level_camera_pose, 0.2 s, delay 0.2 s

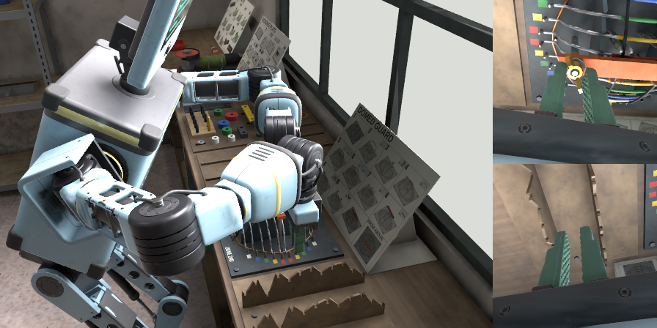R 80 672 781, 0 100 0, -23 0 97, 13. L 55 732 1004, -1 100 0, -9 0 100, 18. Base. Camera 868, -2 52 85, 100 4 0
R520668445500600500477500597013 L514683501499600500491500600018 B500500500

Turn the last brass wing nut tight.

L514683501499600500536501593020
